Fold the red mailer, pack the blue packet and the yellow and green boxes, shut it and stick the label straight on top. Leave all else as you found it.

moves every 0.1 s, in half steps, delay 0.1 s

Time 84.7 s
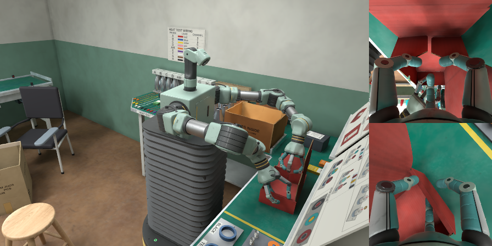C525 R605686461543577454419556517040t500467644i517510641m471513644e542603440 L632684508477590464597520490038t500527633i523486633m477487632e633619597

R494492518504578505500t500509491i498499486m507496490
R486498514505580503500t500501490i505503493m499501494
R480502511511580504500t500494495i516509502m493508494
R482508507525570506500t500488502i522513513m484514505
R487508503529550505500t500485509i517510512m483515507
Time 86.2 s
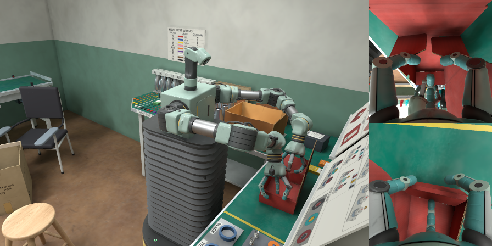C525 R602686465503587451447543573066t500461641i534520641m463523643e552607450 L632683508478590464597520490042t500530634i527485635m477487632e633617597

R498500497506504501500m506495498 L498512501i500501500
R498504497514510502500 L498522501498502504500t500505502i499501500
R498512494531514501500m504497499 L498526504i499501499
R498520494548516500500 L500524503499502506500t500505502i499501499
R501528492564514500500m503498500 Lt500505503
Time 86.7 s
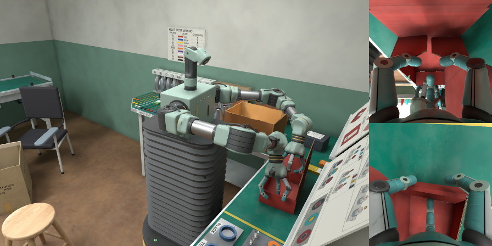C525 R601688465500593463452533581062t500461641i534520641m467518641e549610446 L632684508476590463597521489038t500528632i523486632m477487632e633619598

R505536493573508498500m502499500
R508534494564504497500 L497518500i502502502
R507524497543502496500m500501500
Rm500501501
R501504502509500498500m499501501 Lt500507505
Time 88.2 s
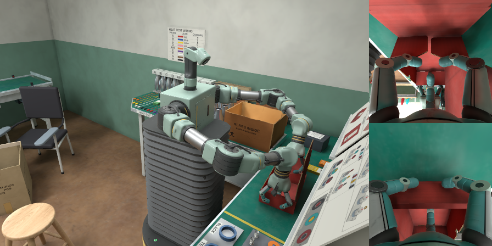C525 R602695465500600500455500589054t500466635i527516633m465520641e539622437 L632684508476590463597521489037t500527632i523486633m477487632e632619597

Rt500502498
Rt500503498i496497500 Lt500508505
Ri496498500 Li505502501
Rt500502499i496498500
Ri496498500
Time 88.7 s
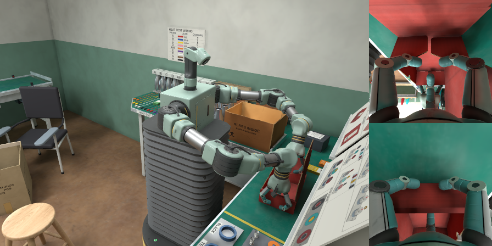C525 R602696464500600500455500589048t500469633i522513632m465521641e539623437 L632684508476590463597521489037t500527632i523487632m477487632e633619597

Rt500502500i496498500
Ri496497500 Lt500509505
Rt500497502i496497500
Ri496497500
Ri496498500
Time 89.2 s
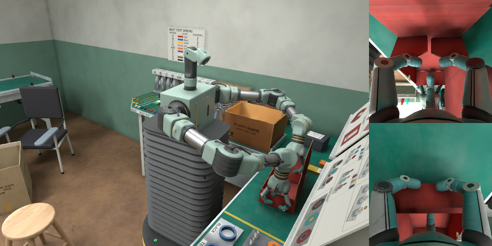C525 R602696464500600500455500589044t500469634i517509632m465521641e539623437 L632684507476590463597521489037t500527632i523487632m477487632e632619597

Ri496498500
Ri495498500
Ri495498500
Ri495497499 Li505502502
Ri494497499
Ri494497499 Lt500509505
Ri494498499
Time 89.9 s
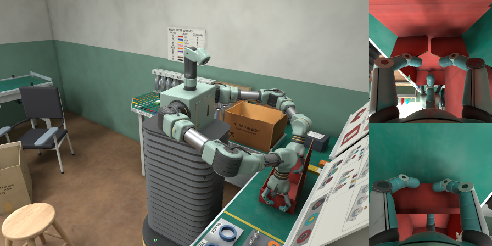C525 R602696464500600500455500589042t500467634i512505634m465521641e539623437 L632684507476590463597521489037t500527632i523487632m477487632e633619597

Ri493498499
Rt500502498i496499497m503498499
Rt500507497i490496493m512493497 Li504501502
Rt500512494i485493486m520488492
Rt500514493i481491482m525485488 Lt500510505
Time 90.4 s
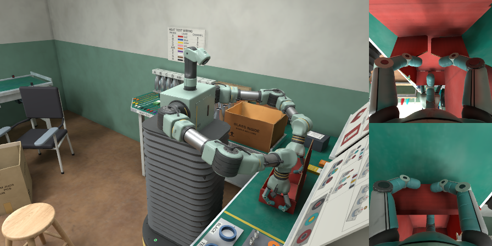C525 R602696464500600500455500589032t500471632i508502633m469518640e539623437 L632684507476590463597521489037t500527632i524487632m477487632e632619597

Rt500509496i484494486m519489491
Rt500512496i481493489m514493484
Rt500508499i485497495m509496488
Rt500505501i490499499m505499493 Li503499502
Rt500500502i496502501m500502498 Lt500508504
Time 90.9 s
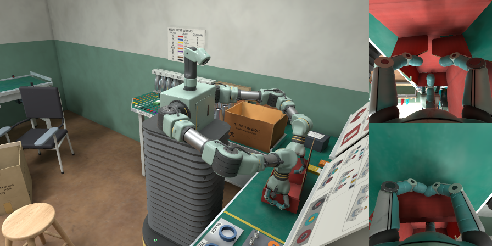C525 R602697464500600500455500590013t500483629i498494628m482509631e539623437 L632684507476590463597521489038t500528633i524488632m477487632e633619597

Rt500497502i500504502m497503500 Li503498503
Rt500495503i506507505m495503503 Li503498503
Rt500488507i519515509m491505507 Lt500508505
Rt500483509i531521510m490506507 Lt500507505i504498503
Rt500484507i526518507m489506507
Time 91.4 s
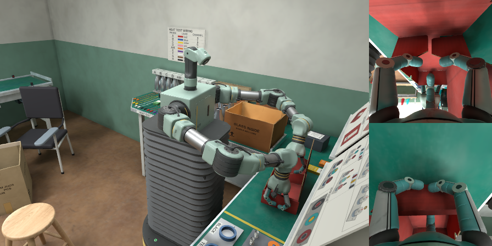C525 R602696464500600500455500589029t500473636i510503636m474515636e539623437 L632684508476590463597521489037t500528632i522487633m477487632e633619597

Ri520514503m491505505 Li505498502
Ri509507501m493504504 Li505498502
Rt500496502
Rt500499500 Li505498502
Rm500499500 Li506498502
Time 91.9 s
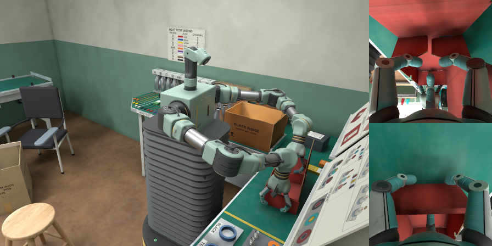C525 R602696465500600500455500589067t500459643i534520641m462522643e539623437 L632684508476590463597521489037t500527632i522487633m477487632e633619597

Rt500502499m501499500
Rt500501500m502498500
Rm503498499
Rm504498499
R498498501m504498499 Li506497503
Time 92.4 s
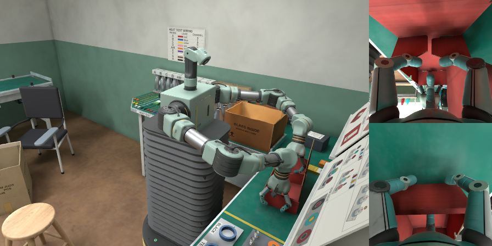C525 R602696465500600500455500589065t500461642i534520641m463521643e539623437 L632684508476590463597521489037t500527632i523487632m477487632e632619597

R498494501m504498499 Lt500507504
R500488503
R501484502m504498499
R502480503m503498499
R501480504
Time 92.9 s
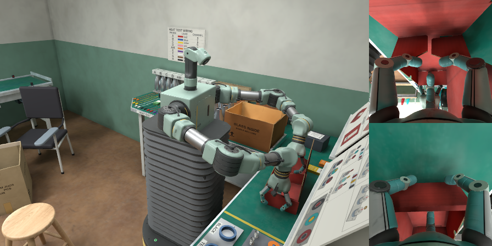C525 R602695465500600500455500589063t500461642i534520641m466520642e539622437 L632684508476590463597521489037t500527632i523487632m477487632e632619597

R501480504
R500486503
hold
hold
Li507498503
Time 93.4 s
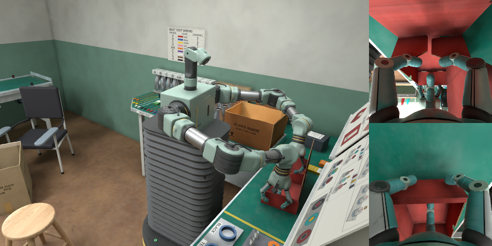C525 R603692465500600500455500589062t500461642i534520641m466519641e539620437 L632684508476590463597521489037t500527632i523487632m477487632e633619597

hold
hold
R502488499480498501500t500493505i506503505m495503505
R503480498458496502500t500489505i510506505m489507506
R505472496440494502500m488507506
R503472498434492501500m491505503 L497518505
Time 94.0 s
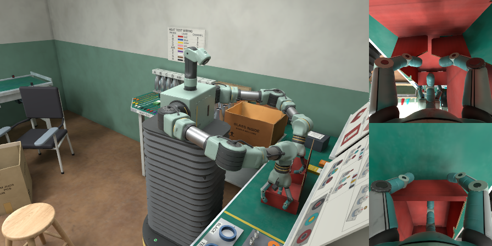C525 R603691465500599488454510588080t500452646i541524646m459524646e541618438 L632684507476590463597521489038t500527632i523487632m477487632e633619597

R504474502433486500500m495503501
R505478506435480498500 Lt500506504i507497503
R506484508441472496500 Li507497504
R509486505451462496500m501498499
R512490498466452496500m503497499
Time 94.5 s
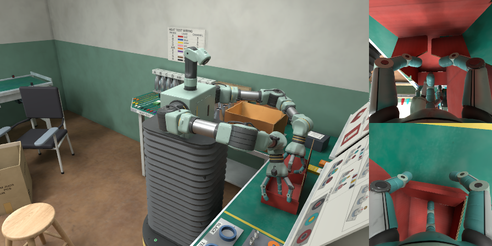C525 R604686464505585448445546569089t500450647i544525646m451529648e553607450 L632684508476590463597521489037t500527632i523486632m477487632e632619597

R511494491482442497500m504497499
R506500482494434499500m505496499
R498502478501434502500m505496499
R495502481501450502500m507496499 Lt500507504
Rm509497500 Li508498503
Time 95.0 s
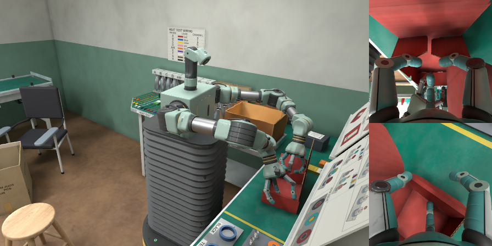C525 R607686462529579446424553537089t500450647i544525646m449526646e551603449 L633684508476590463597522489037t500527632i523486633m477487632e633619597

Rm511498500
Rt500504499i495497500m509500500
R495500497501500502500t500509499i489493499m515497500 Li508498504
Rt500513498i483490497m521493498
Rt500506500i492496499m515497500
